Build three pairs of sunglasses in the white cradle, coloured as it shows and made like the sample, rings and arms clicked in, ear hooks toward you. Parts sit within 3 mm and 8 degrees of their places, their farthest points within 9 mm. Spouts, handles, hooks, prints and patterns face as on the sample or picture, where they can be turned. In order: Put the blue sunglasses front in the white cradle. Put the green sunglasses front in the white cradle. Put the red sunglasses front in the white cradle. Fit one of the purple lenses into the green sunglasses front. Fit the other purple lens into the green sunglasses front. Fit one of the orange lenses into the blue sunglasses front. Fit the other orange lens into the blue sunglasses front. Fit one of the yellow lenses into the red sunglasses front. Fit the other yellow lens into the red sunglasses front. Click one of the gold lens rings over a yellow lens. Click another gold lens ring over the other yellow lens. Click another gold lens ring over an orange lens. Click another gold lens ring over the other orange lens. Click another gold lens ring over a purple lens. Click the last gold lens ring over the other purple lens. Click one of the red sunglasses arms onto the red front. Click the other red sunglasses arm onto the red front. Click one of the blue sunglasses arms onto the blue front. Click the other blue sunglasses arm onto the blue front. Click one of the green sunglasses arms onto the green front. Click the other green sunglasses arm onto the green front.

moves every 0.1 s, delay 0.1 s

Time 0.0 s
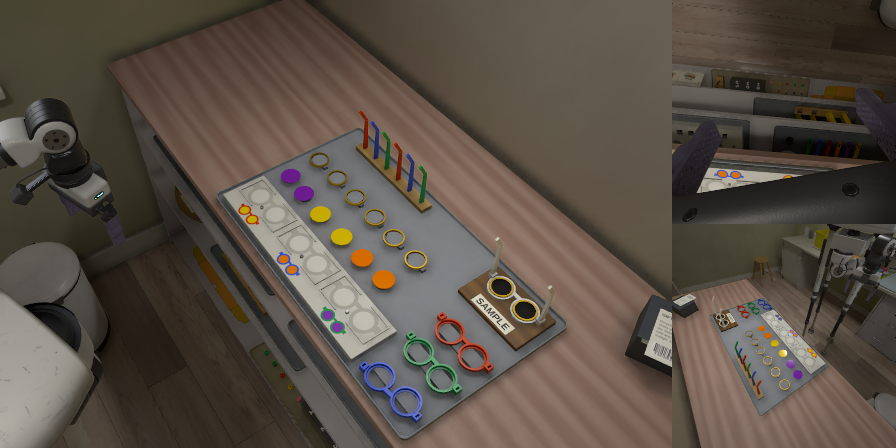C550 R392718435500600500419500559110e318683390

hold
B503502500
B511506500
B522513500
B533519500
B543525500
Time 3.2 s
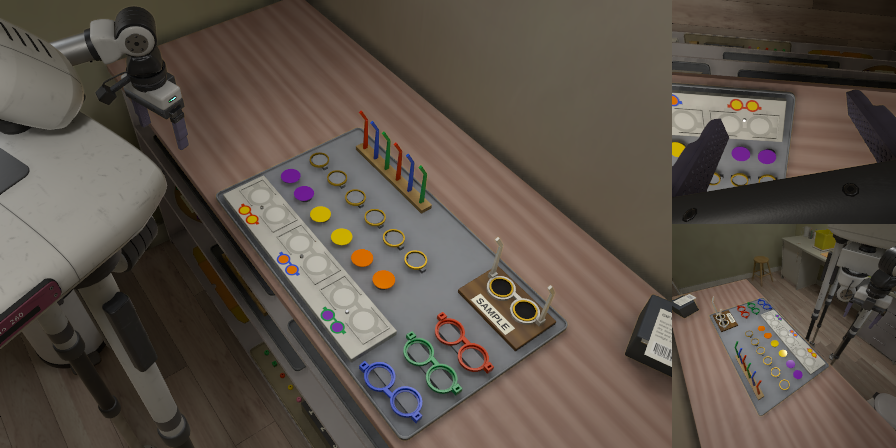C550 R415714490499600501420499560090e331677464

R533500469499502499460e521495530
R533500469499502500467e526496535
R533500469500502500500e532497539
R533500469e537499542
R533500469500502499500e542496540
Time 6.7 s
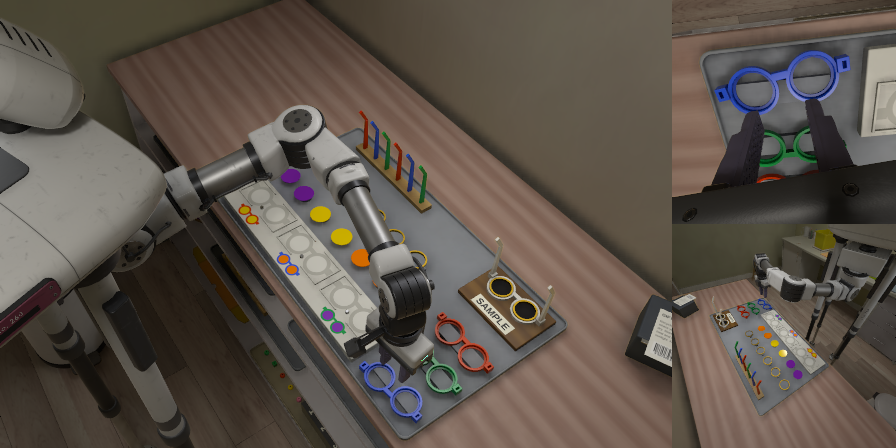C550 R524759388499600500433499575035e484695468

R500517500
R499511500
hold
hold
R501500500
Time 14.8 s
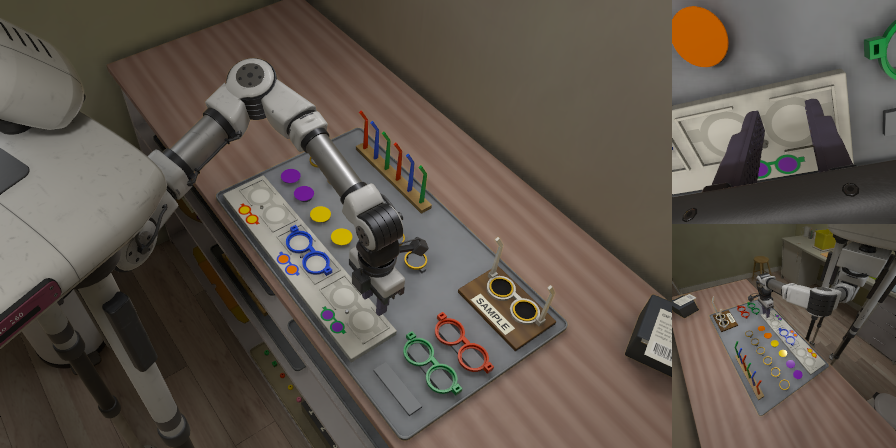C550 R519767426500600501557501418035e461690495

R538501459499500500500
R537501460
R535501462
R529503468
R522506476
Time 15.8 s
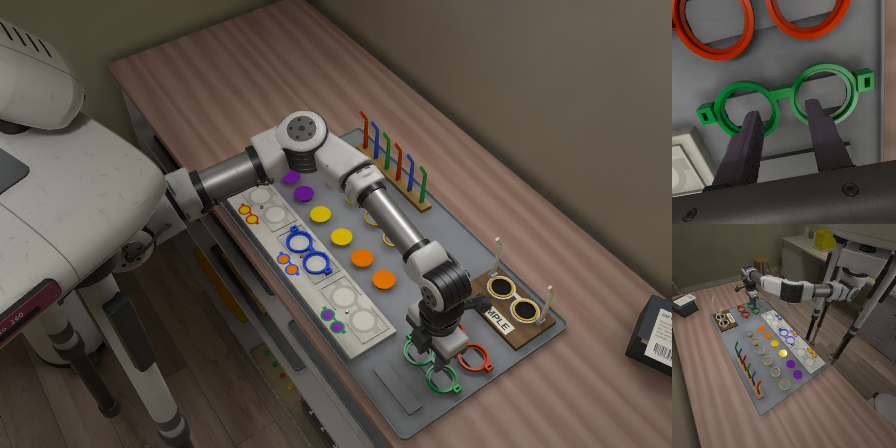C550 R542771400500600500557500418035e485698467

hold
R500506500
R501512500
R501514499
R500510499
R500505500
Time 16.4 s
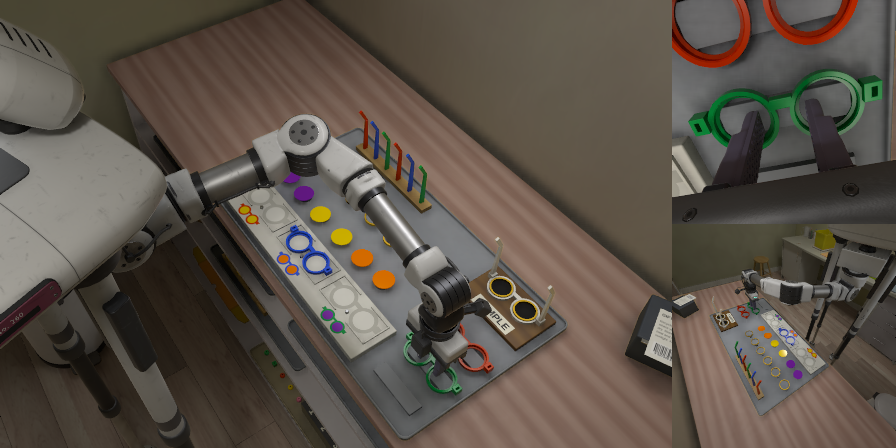C550 R543775400500600500557500418035e485699467

R500502500
hold
R500500500500500500485
hold
hold
hold
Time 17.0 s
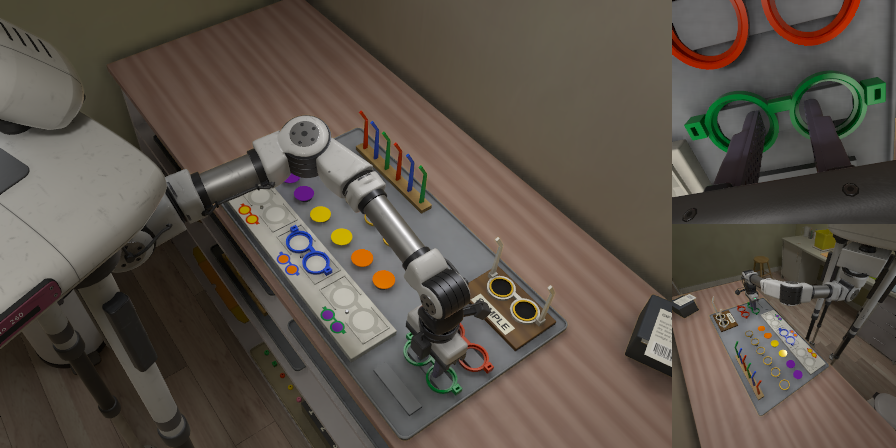C550 R543776400500600500557500418026e485700467

R500499500
R500493500
R499486500
R498479501
R495476504
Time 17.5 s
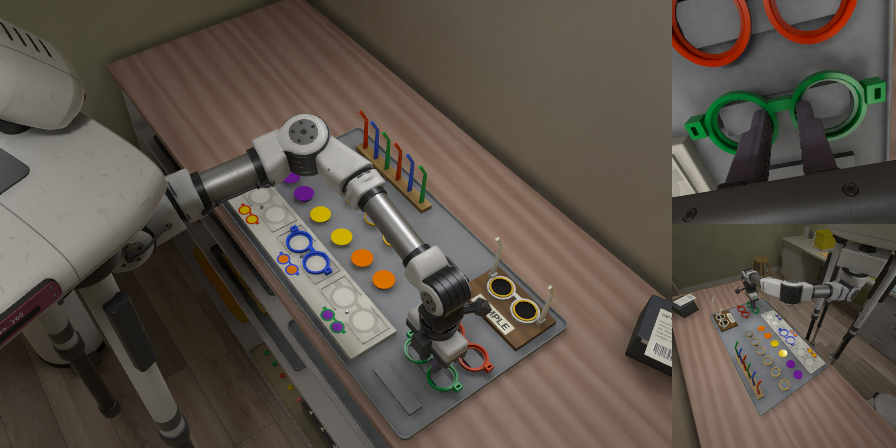C550 R543773400500600500557500418022e485699467

R486481512
R476490521e483493527
R466497529
R460500535
R456500538
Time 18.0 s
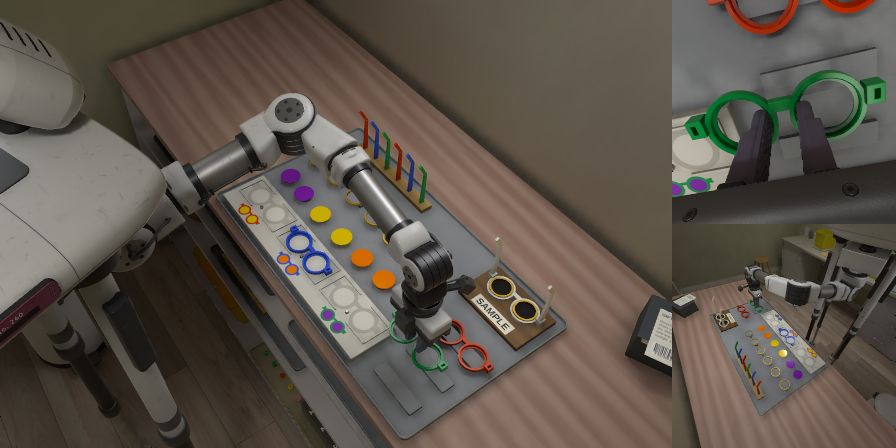C550 R533766408500600500557500418022e478694477

R455500538
R458500536
R462501532
R471505525
R481510516
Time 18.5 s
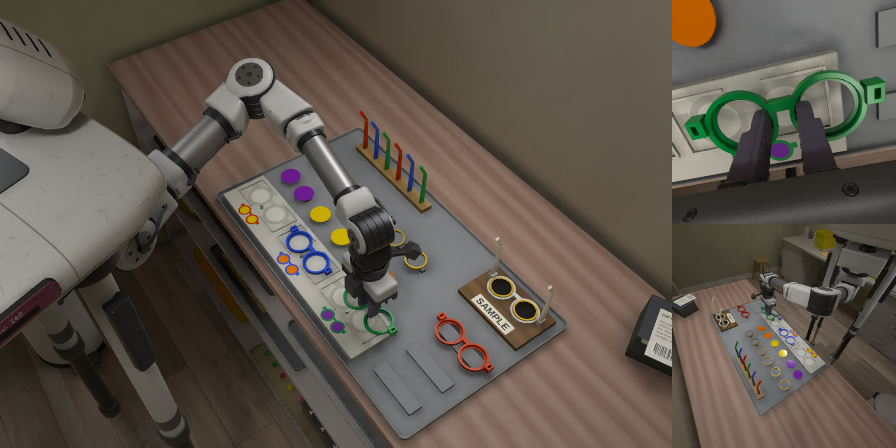C550 R512766426501600500557500418022e459689497

R491513508
R497512503
R499507500
R500503499
hold
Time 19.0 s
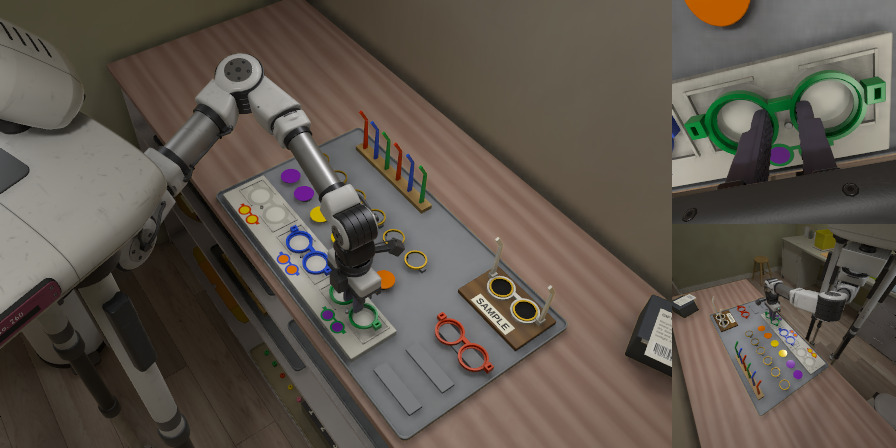C550 R507771431500600500557500418022e454691500

hold
R500501500
R501502500
R501503500
R500503500
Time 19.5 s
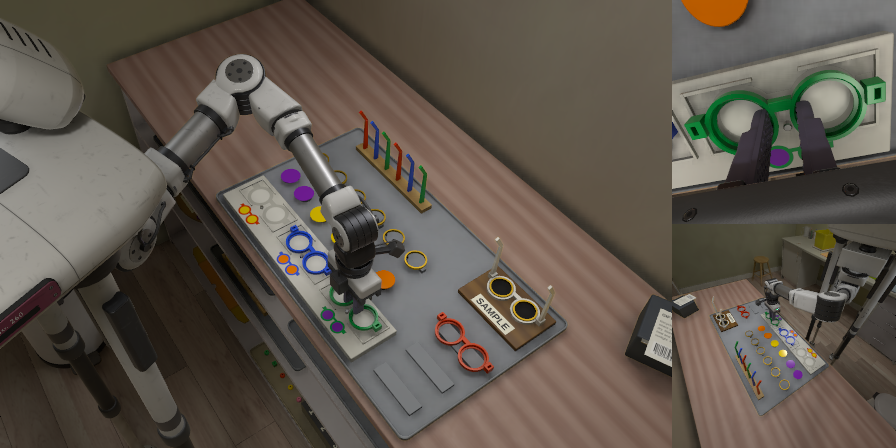C550 R507772430500600500557500418022e454691500

R500503500
R500503500
R500504500
R500504500500500500510
hold
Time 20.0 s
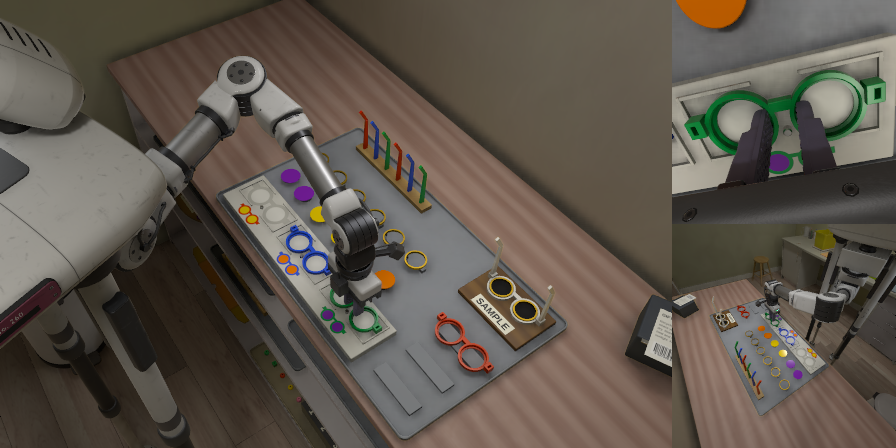C550 R507774430500600500557500418022e455692500

hold
hold
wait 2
R500494500
R501487500
R506483498
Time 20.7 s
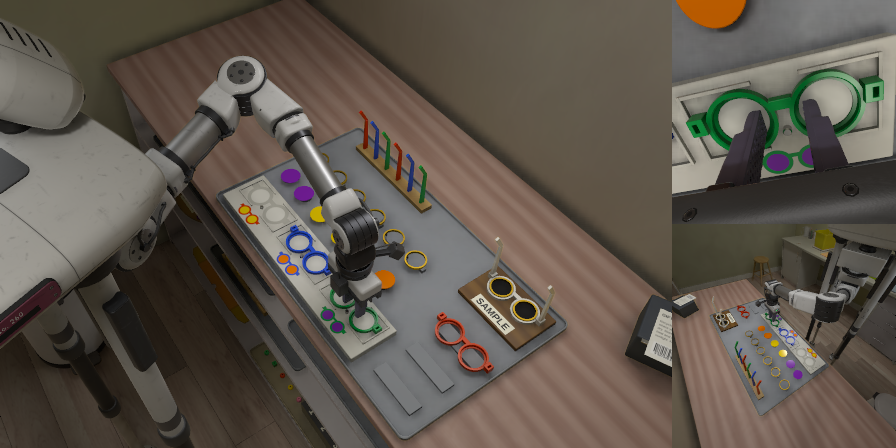C550 R507773430500600500557500418032e455692500

R514484495500500500504
R527491490
R540497485
R548500481
R552500480
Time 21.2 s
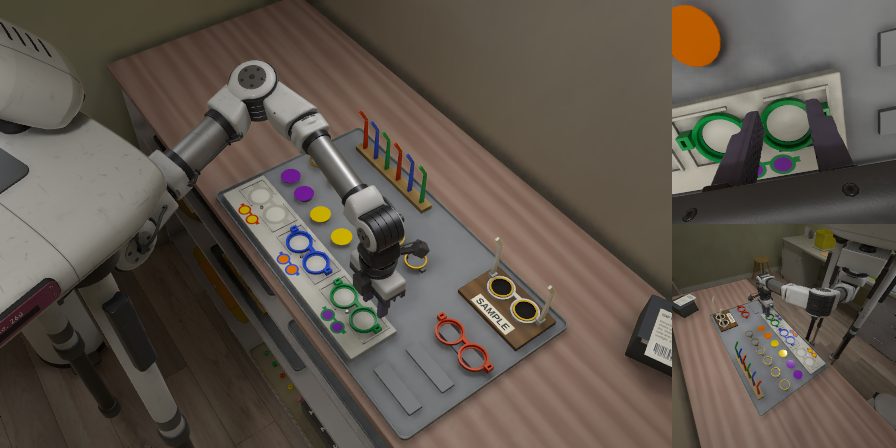C550 R520767426500600500557500418036e461691495

R554500480
R554501480
R553501481501500499500
R551501482
R543503484
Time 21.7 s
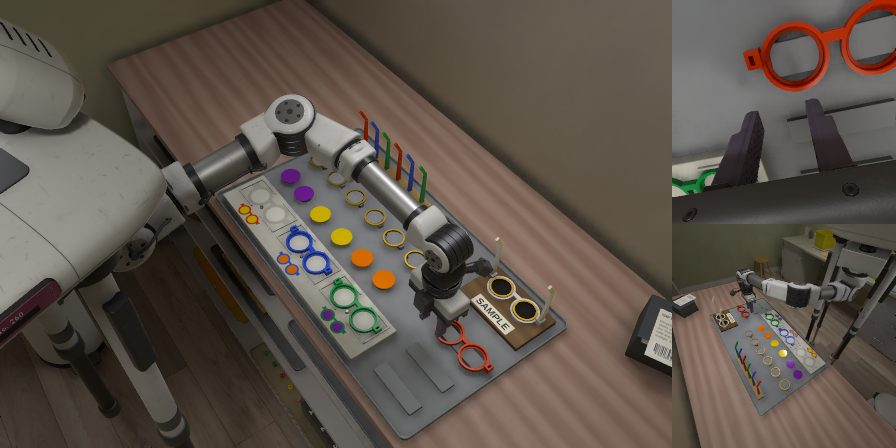C550 R547767416499600500557501418036e479696477

R533506488
R519509493
R509510497
R503507500
hold
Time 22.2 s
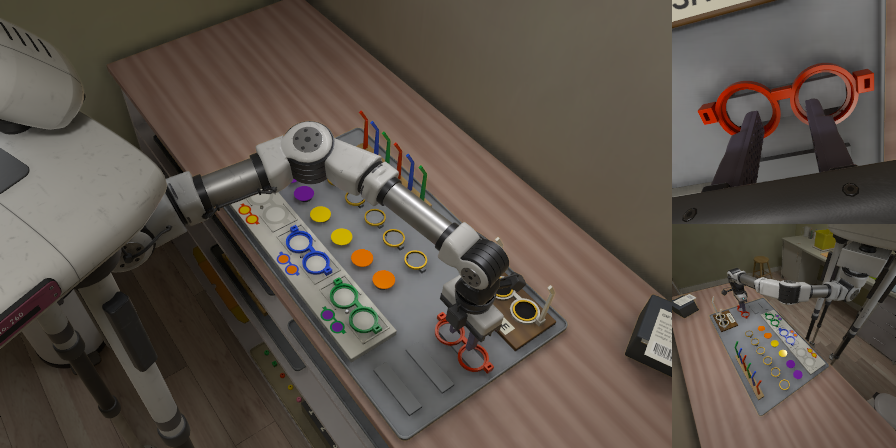C550 R559771411500600500557500418036e487701464

hold
hold
R499506500
R499512499
R499513499499500500500
R500509499
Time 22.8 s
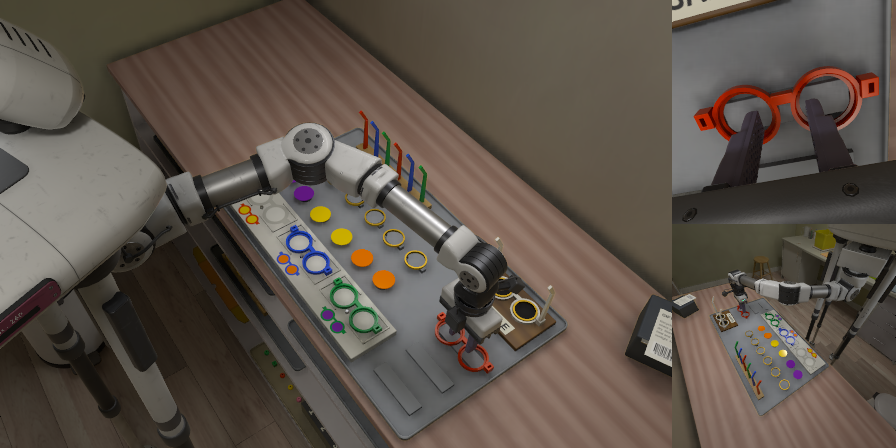C550 R559773411500600500557500418036e487702464

R500505500
R500502500
hold
R500500500500500500484
hold
hold
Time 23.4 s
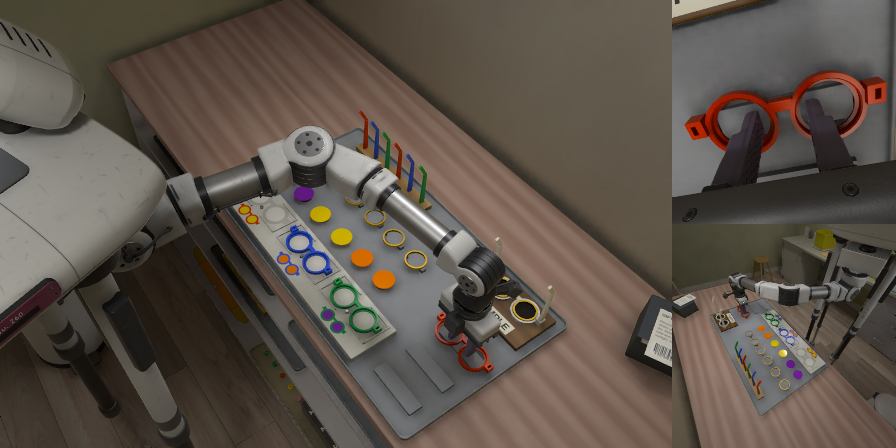C550 R558776411500600499557499418036e487704465

hold
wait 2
R500499500
R500493500
R500486501
R498478502
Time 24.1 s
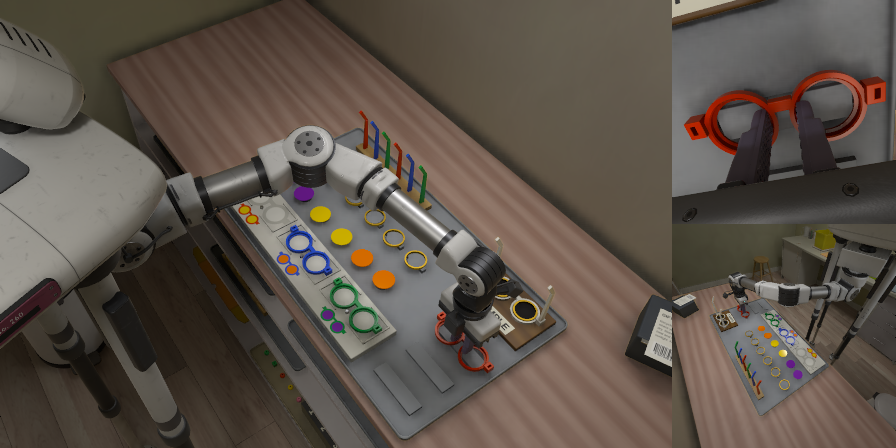C550 R558775411500600500557499418021e487703465

R495474505
R486481513
R476491522
R466498531
R460499536
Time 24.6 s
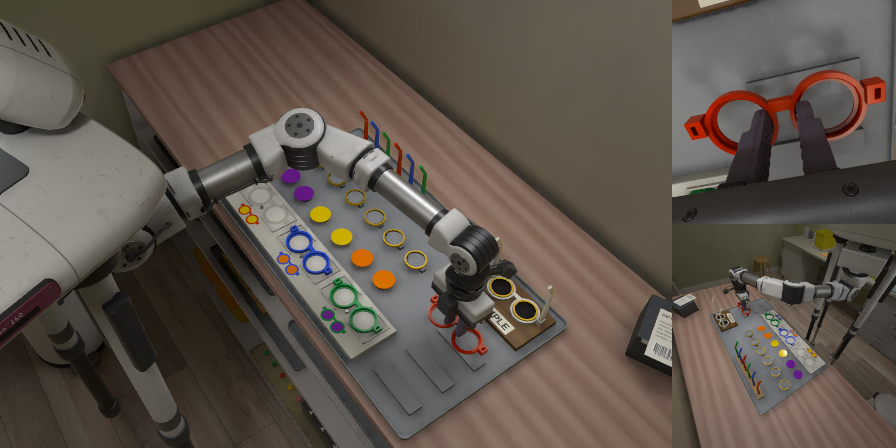C550 R553766416500600500557499418021e482697471

R456499539
R455500540e461495543
R455500540
R455500540
R455500540
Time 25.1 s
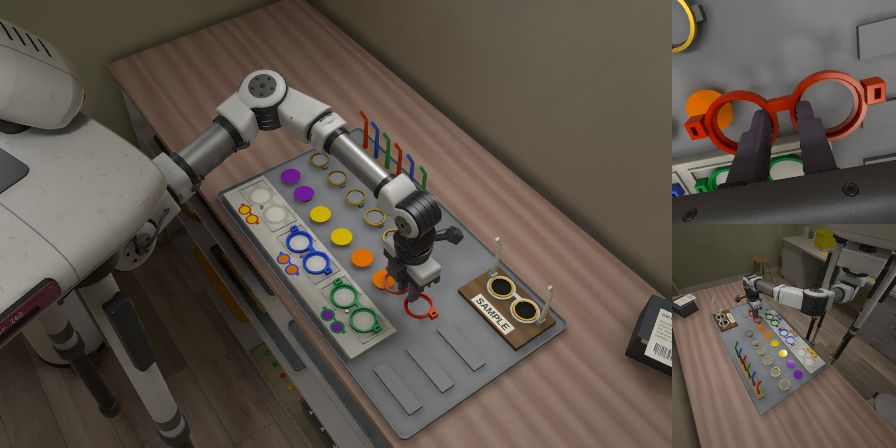C550 R531766435501600500557499418021e464693494

R456500540
R456500540
R456500540
R455500540
R456500540
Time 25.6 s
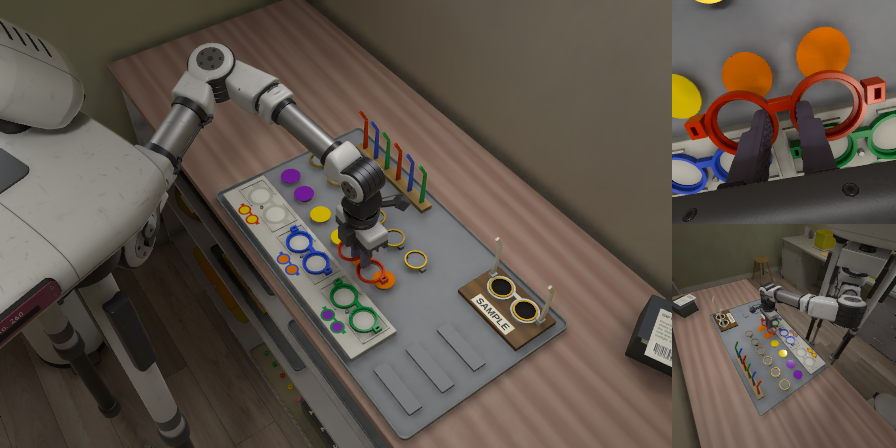C550 R508766456501600500557499418021e437690509

R456500539
R456500539
R456500540
R456500540
R456500540e438503496
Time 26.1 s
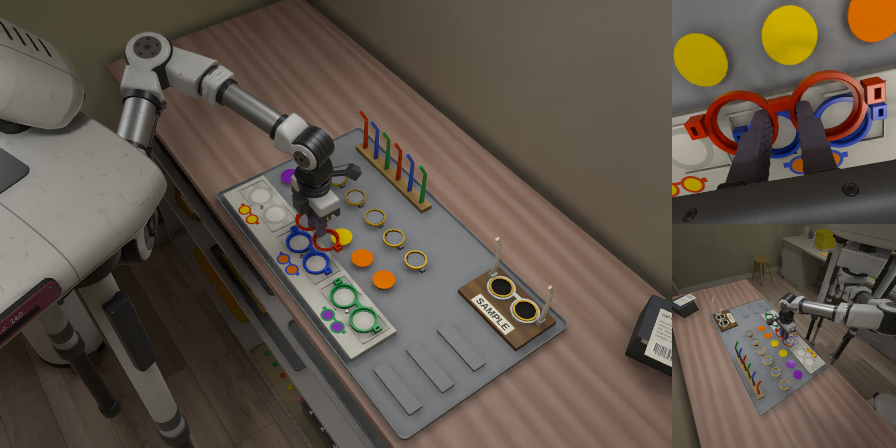C550 R485766476500600500557499418021e406688515

R456500539e440504492
R458500538e446502488
R462501534e452502487
R471505526e466506490
R481510517e479506494
